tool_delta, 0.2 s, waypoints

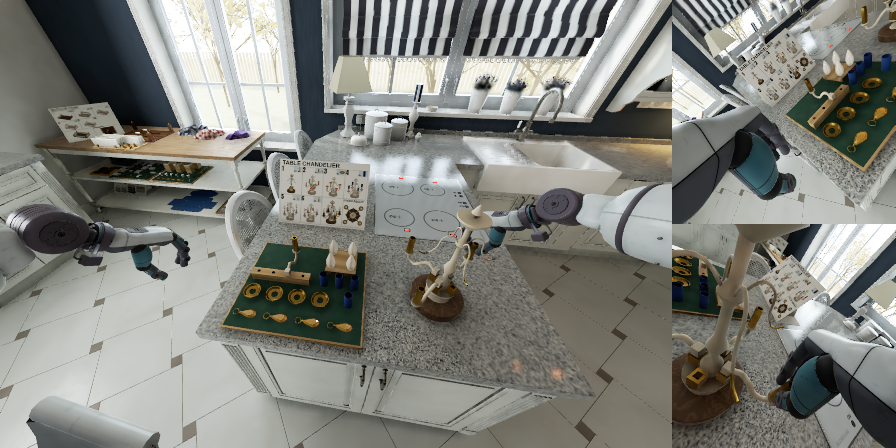R 452 526 517, 0 100 3, -63 -2 78, 12, tips 21 41 153, 30 72 154, 5 75 155. L -463 495 409, -1 100 0, -47 -1 -88, 34, tips 21 -31 153, 30 -85 155, 6 -85 155. Base. Head 13 40. Camera 697, 0 64 77, 100 0 0

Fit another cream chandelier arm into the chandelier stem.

R502500501500500500502t500499500i500502500m500501499 L500500500500500500501t500500500i500501500m500500500 B500500500 E499500
